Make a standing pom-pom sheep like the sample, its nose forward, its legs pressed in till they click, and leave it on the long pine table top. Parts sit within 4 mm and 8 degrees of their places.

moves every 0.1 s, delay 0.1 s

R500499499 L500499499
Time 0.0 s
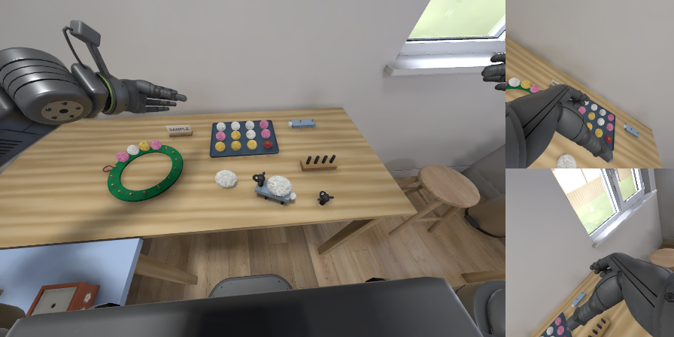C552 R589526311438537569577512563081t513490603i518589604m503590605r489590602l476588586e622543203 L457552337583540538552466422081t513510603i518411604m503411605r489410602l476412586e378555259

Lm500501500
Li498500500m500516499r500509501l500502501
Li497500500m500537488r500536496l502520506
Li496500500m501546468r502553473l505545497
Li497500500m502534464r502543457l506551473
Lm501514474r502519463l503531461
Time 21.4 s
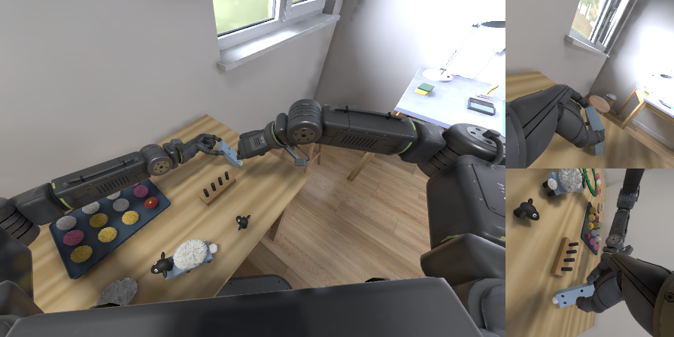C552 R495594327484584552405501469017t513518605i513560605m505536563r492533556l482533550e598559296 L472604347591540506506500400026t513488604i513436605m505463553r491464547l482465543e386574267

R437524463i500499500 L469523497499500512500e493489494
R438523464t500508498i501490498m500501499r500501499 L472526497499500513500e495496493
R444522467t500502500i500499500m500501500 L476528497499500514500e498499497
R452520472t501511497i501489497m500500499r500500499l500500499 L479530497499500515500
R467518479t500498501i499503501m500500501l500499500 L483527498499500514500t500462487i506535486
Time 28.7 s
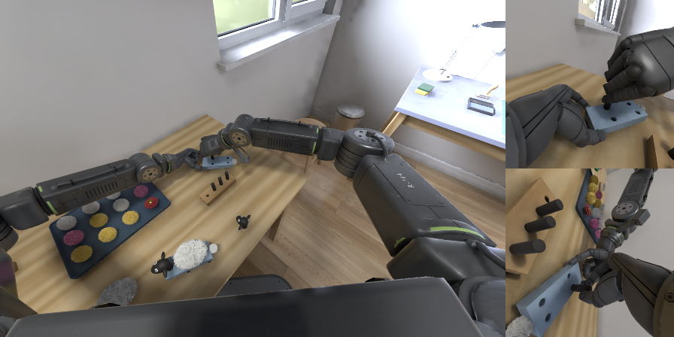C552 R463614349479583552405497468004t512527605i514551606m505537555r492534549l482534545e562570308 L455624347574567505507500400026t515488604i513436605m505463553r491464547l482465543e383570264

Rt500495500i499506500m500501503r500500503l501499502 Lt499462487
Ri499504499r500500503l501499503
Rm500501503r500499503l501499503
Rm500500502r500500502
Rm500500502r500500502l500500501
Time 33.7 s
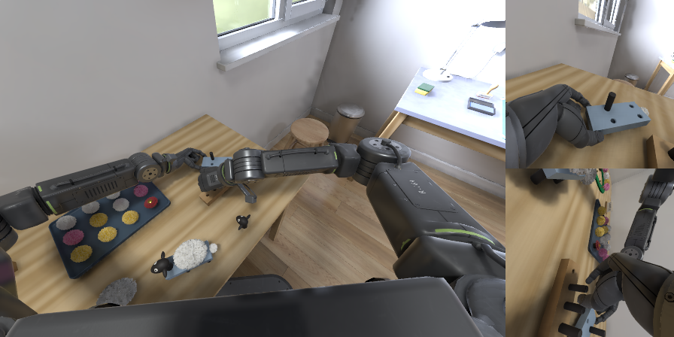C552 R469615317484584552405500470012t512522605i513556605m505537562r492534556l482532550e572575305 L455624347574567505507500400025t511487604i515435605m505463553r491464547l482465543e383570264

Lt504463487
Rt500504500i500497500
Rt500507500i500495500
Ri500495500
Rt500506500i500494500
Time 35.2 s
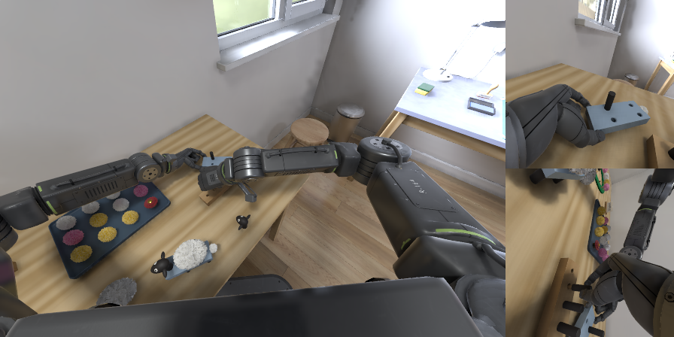C552 R469613318483584552405500469001t512529605i513550606m505537558r492534551l483533546e571571306 L455624347574567505507500400026t514487604i515435605m505463553r491464547l482465543e383570264

R492474549499492500500
R491473557499491500500
R491476557499491501500
R492489547499493501500
R495504534499495501500r499501499l500501500
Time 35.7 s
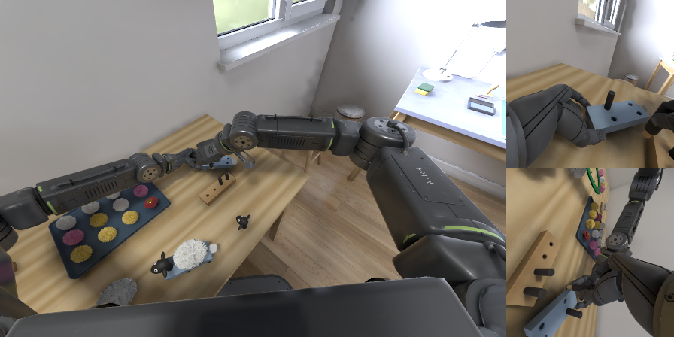C552 R465603337478585548409500459001t512529605i513550606m505537555r492534549l482533545e566563309 L455624347574567505507500400026t515487604i515435605m505463553r491464547l482465543e383570264

R497514519
R499516509
R500512503
R501507500
hold
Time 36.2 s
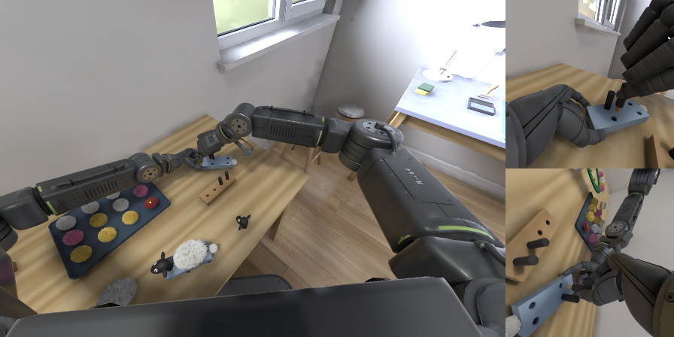C552 R464608344476585546410499456001t512529605i513550606m505537555r491535549l482534544e563566309 L455624346574567505507500400026t515487604i515436605m505463553r491464547l482465543e383570264

hold
hold
R501504499500500501500
R502509498500500502500
R502512498
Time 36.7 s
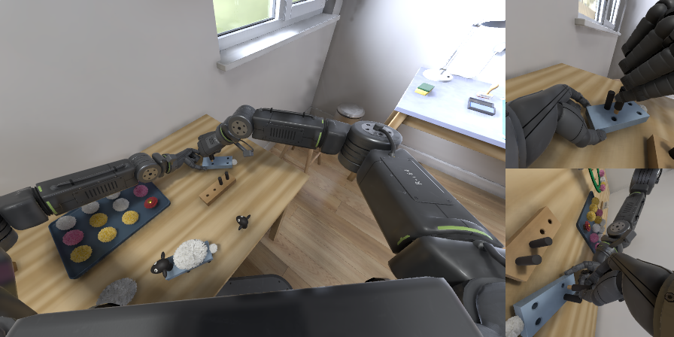C552 R464609344476585547410499456001t512529605i513550606m505537555r491535549l482534544e563567309 L455624347574567505507500400026t515487604i515436605m505463553r491464547l482465543e383570264

R502513498500500502500
R501512499
R501511499t501506498i501494498e499504499
R500508499t500502499i500498499
Rt500499500i500501500
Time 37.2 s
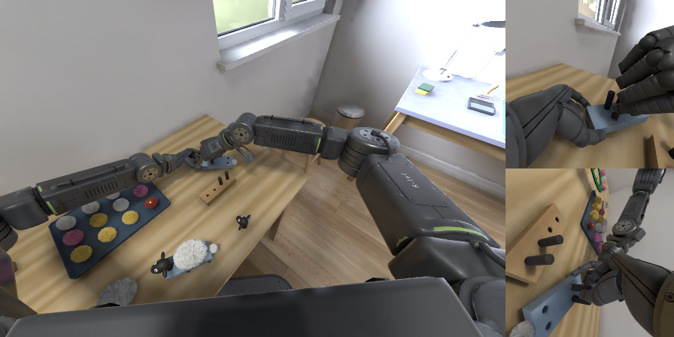C552 R464614343474585547410497456002t513529605i513550606m505537555r491535549l482534544e564570308 L455624347574567505507500400026t515487604i515436605m505463553r491464547l482465543e383570264

Rt500499500i500501500
Rt500498500i500502500
Rt500498500i499503500
Rt500495500i499505500m500500501r500500501l500500501
Rt500494500i499505500m500499503r500498502l500499502
Rt500496500m500498504r500498503l501498503
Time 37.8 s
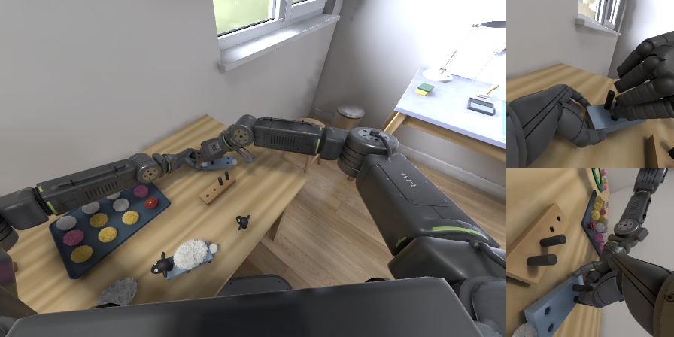C552 R464615343474585547410497456007t512526605i513554606m505537555r491535549l482534545e564570308 L455624347574567505507500400026t515487604i515436605m505463553r491464547l482465543e383570264

Rm500498504r500498503l501499503
Rm500499503r500500502l501499502
Rm500500502r500500502
Ri500500499l500500501
Rm500501501r500500502
R501498499l500500501
R501490500m500501501
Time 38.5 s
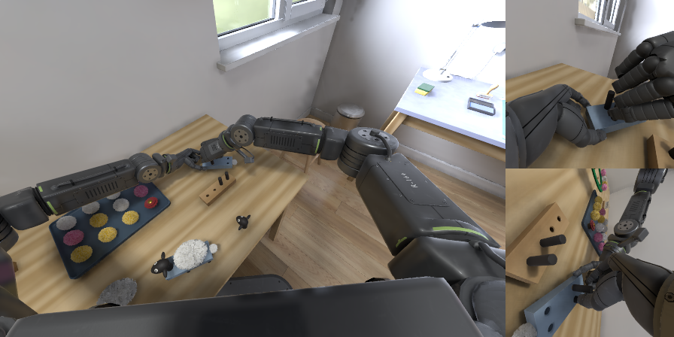C552 R464615343474585547410497456012t512522605i512557605m506535561r492533554l482532549e564570308 L455624347574567505507500400026t515487604i515436605m505463553r491464547l482465543e383570264

R503481500
R509480504l500501501
R515485507
R515496507i500499500
R511505504
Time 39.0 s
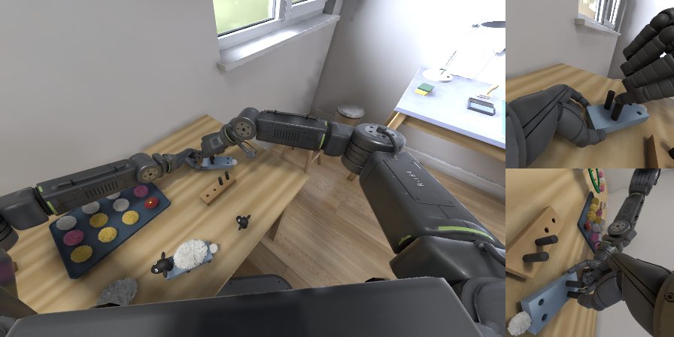C552 R467609345474585547410497456013t512522605i512557605m506536562r492533555l482533550e565567308 L455624347574567505507500400026t516487604i515436605m505463553r491464547l482465543e383570264

R506510500
R503510499
R502512498
R502514498
hold
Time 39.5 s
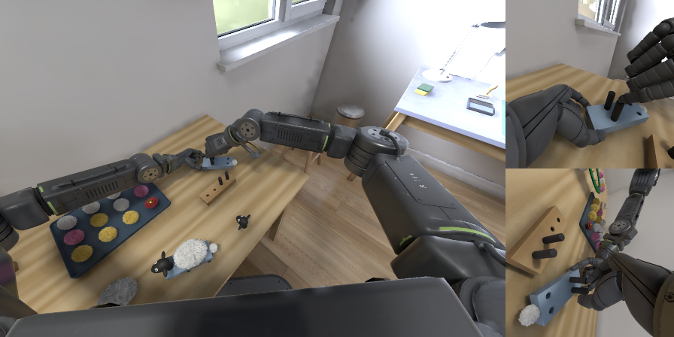C552 R468611345473584547411496455013t512522605i512558605m506536562r492533555l482533550e567569308 L455624347574567506507500400026t514487604i515436605m505463553r491464547l482465543e383571264

Ri501499501 L501502500
R502512501499500498500i501498501
hold
hold
Ri501497500
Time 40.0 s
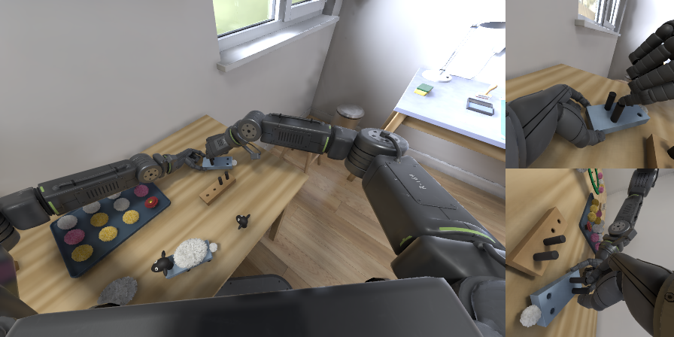C552 R468611345472584546411495455013t512522605i512559605m506536562r492533555l482533550e568570308 L455624347574567506507501400026t513488604i515436605m505463553r491464547l482465543e383571265

R501511502i501496500
R501504502i502496500
R501496499i502495500
R504491488500502497500
R507487473501505497500i502494500e514481501
R511487455502508498500e523483498
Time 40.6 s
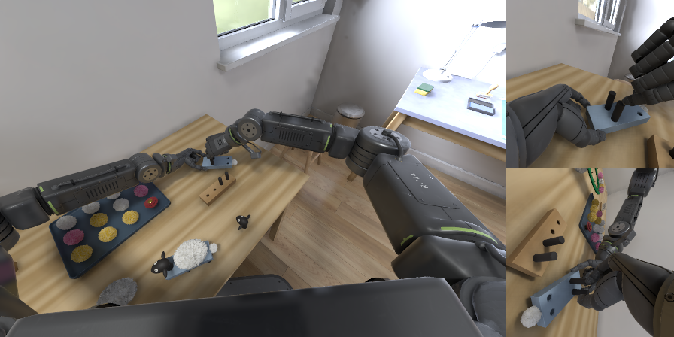C552 R470609342475585547410497457011t512521605i514554606m506536562r492533555l482533550e570567307 L455624347574567505507500400026t516488604i515436605m505463553r491464547l482465543e383570264

R513489444503509498500i499501500 L502500498500500501500
R513494444502509499500i499503500 L503499498500501503500
R511498452502508499500 L504497498500500506500
R509503466501506500500 L504494498499500508500
R506506478500504500500 L505492498500500510500
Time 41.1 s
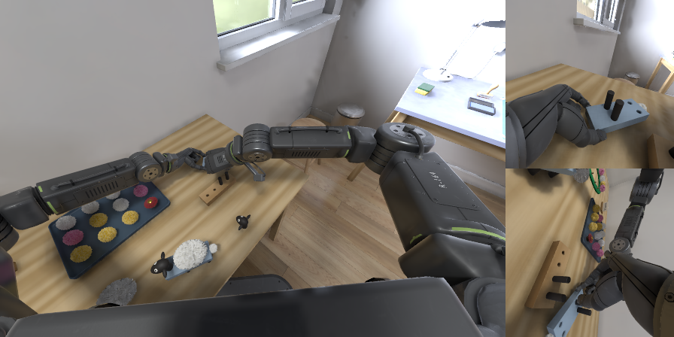C552 R474607325482584552406500467012t512522605i513556606m506536562r492533555l482533550e576565306 L455624346572569505507500400026t516488604i514436605m505463553r491464547l482465543e383570264

R504506489500502500500 L504491498500500511500
R502504494 L504490499500500511500
L503492499500500510500
L503493499500500508500
L502495499
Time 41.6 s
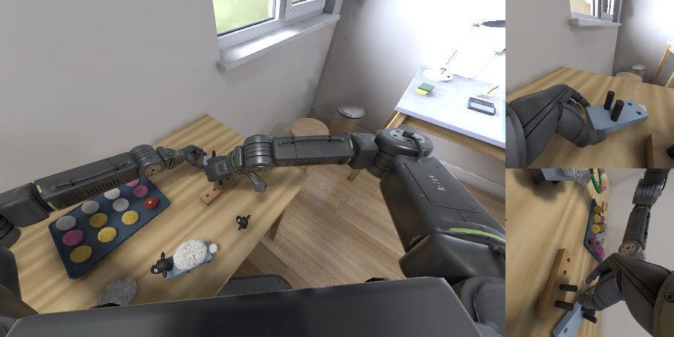C552 R475608321483584552405500469012t512522605i513556606m506536562r492533555l482533550e578568305 L456621346561579505507501400026t515488604i514436605m505463553r491464547l482465543e384570264

L502497499
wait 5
L502500499
hold
hold
hold
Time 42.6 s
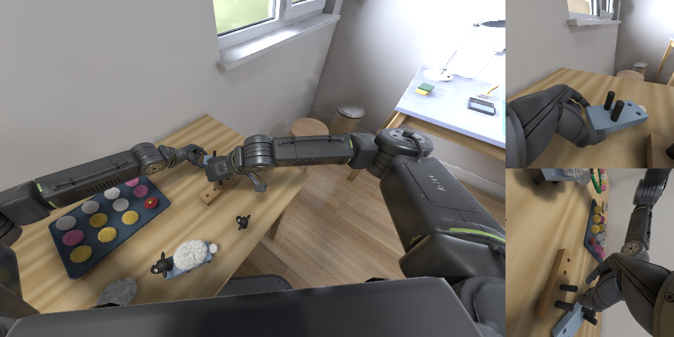C552 R475608321483584552405500469012t512522605i513556606m506536562r492533555l482533550e578568305 L457620346559580505507501400026t515488604i514436605m505463553r491464547l482465543e384570265

R500506500
R499512502
R499517502
R499519503
R500517502
R500514502
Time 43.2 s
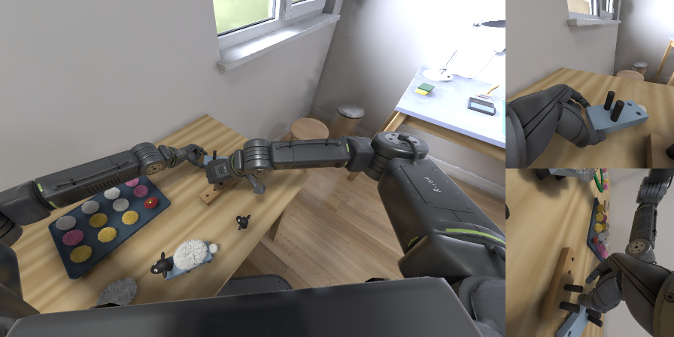C552 R474613322483584552405500469012t512522605i513556606m506536562r492533555l482533550e577570304 L457620346559580505507501400026t515488604i514436605m505463553r491464547l482465543e384570265

R500509500500500500500
hold
hold
Rt501505500i500496500
Rt500507500i500494500
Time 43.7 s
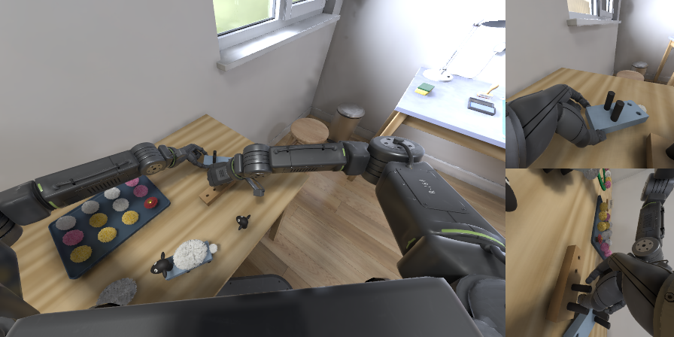C552 R474616322483584552405500469012t512522605i513556606m506536562r492533555l482533550e577572304 L457620346559580505507501400026t515488604i514436605m505463553r491464547l482465543e384570265

Rt500507500i500493500
Rt500506500i501493500
Rt500506500i501493500
Rt501505498i501494498l500500499
R501499500t501508497i501492496m500500498r500501498l500500498
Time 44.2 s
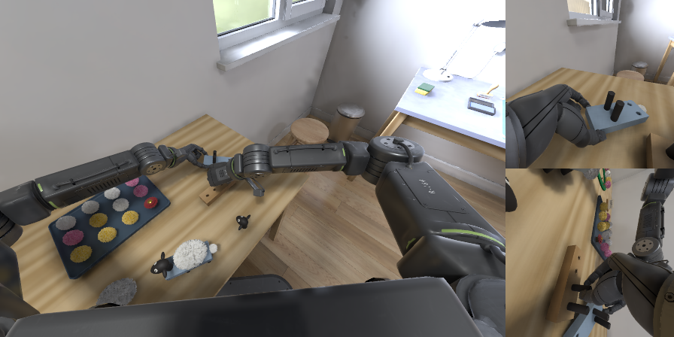C552 R474616322483584552405500469002t512528606i513549607m506536562r492533555l482533550e577572304 L457620346559580505507501400026t515488604i514436605m505463553r491464547l482465543e384570265

R501492500m500500497r500500497
R501484501l501500498
R504479509499500502500i501493498m500500497r500500498l501500498
R508478521499500504500
R515478537499500508500m500500497r500500498l500500498
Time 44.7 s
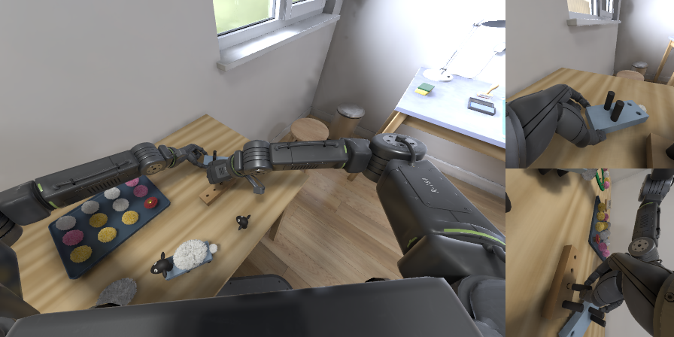C552 R474612324482584552405499469001t513529605i513549606m506536558r492533552l482533547e578569304 L457620346559580505507501400026t515488604i514436605m505463553r491464547l482465543e384570265

R520478550499499510500
R522478558499499512500
R522481559499500513500
R516493549499500511500m500501499r500501499l500501499
R510506536499500509500
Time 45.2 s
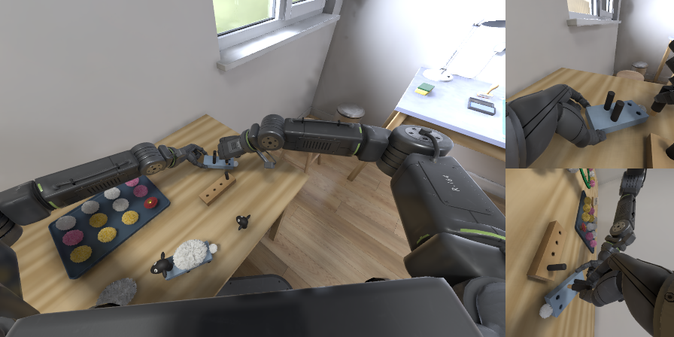C552 R480605341472582550406488468001t513529605i513549606m506536556r492533550l482533546e583565303 L457620346559580505507501400026t515488604i514436605m505463553r491464547l482465543e384570265

R504515520e495514499
R501517509
R499512502r500501499
hold
hold
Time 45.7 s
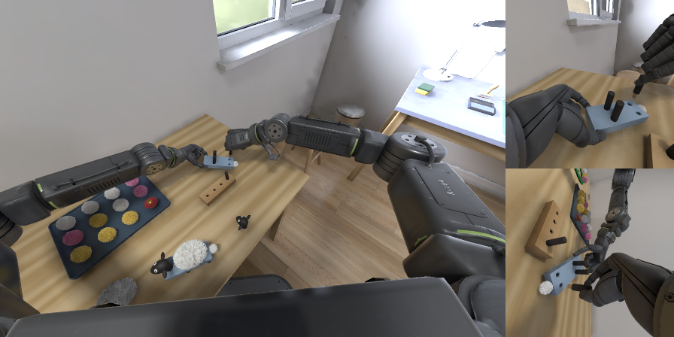C552 R482609350466580549407480468002t513529605i513549606m506537555r492534549l482534545e583569302 L457621346559580505507501400026t515488604i514436605m505463553r491464547l482465543e384570265

Lt502462487i504536486
hold
hold
hold
hold
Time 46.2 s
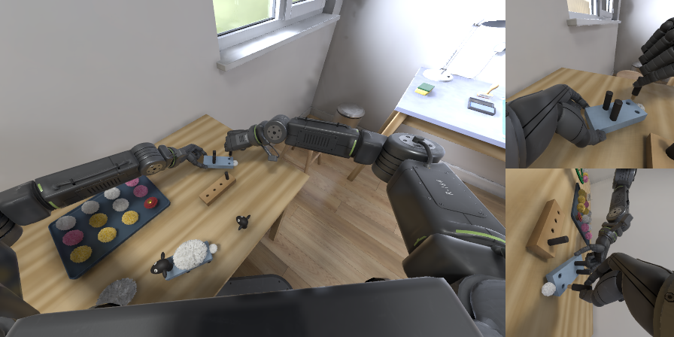C552 R482610350466580549407480468002t513529605i513549606m506537555r492535549l482534545e582569302 L457621346559580505507501400026t515488604i511436605m505463553r491464547l482465543e384570265

R499504499501500500500
R497509500501500499500 Lt500462487
R497512500
R497513499
R498512499
R498510498t501505498i501494498
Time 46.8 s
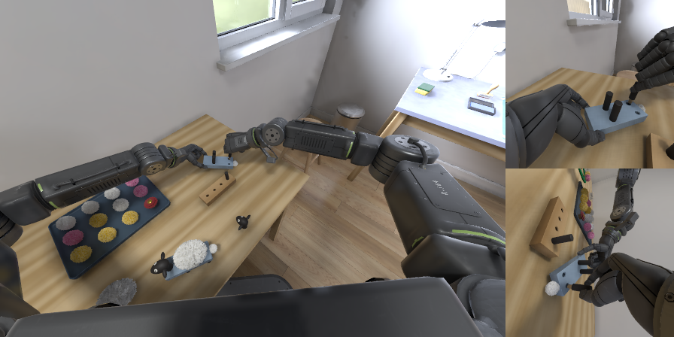C552 R481613350467580549407481468002t513529605i513549606m506537555r492535549l482534545e581571302 L457621346559580505507501400026t513487604i511436605m505463553r491464547l482465543e384570265

R499507499t500502499i500498499
Rt500499500i500501500
R500501499t500499500
Rt500498500i500502500
Rt500498500i500503500
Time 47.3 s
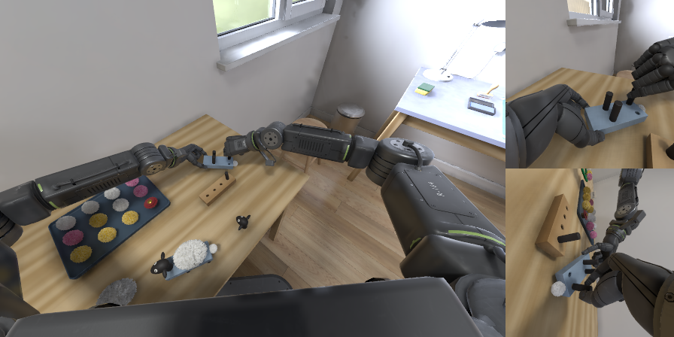C552 R480616350467580549407481468004t512527605i513551606m506537555r492535549l482534545e580572302 L457621346559580505507501400026t513487604i511436605m505463553r491464547l482465543e384570265

Rt500495500i499506500m500500501r500500501l500500501
Rm500501503r500499504l500499502
Rl500499503
Rm500499505r500500503
Rr500500502l501499502
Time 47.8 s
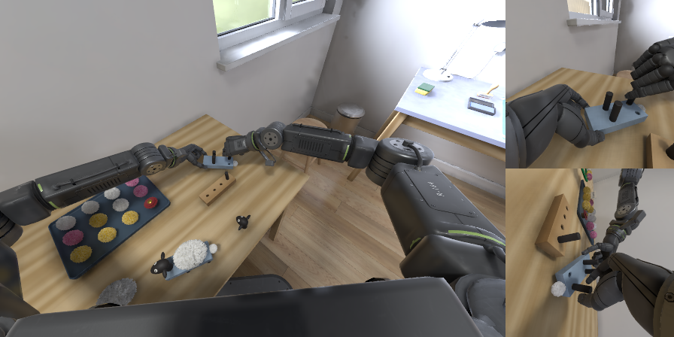C552 R480616350467580549407481468013t512522605i512557606m506538558r492534552l482533547e580572302 L457621346559580505507501400026t513487604i511436605m505463553r491464547l482465543e384570265

Rm499499503l501499502
R501498499r500500502l500500501
R502491499m500500501l500500501
R505484500m500500501
R511482502
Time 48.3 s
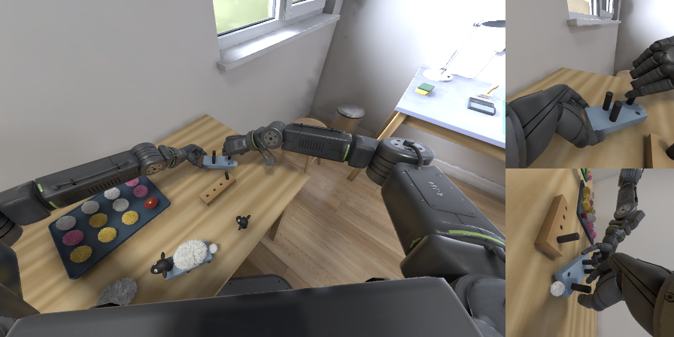C552 R481615350467580549407481468012t512522605i512557606m505537562r492534555l482532549e580572302 L457621346559580505507501400026t513487604i511436605m505463553r491464547l482465543e384570265

R516486504
R516495505
R511504504
R506508503
R502509502
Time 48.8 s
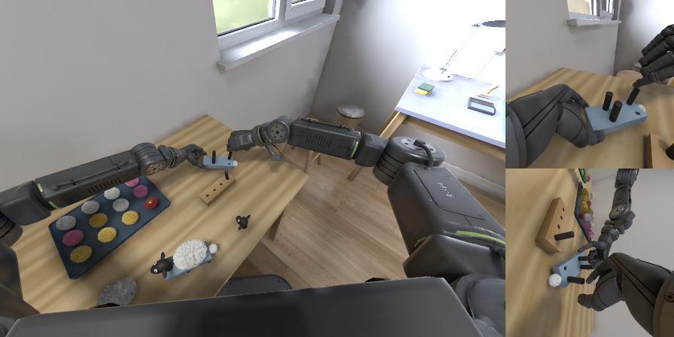C552 R485612352467580549407481468012t512522605i512557606m505536562r492534555l482532550e583571301 L457621346559580505507501400026t512487604i511436605m505463553r491464547l482465543e384570265

R500509501
R500509501
R499511501
R499512502i501499500
R499512501 Lt500463487i506537485
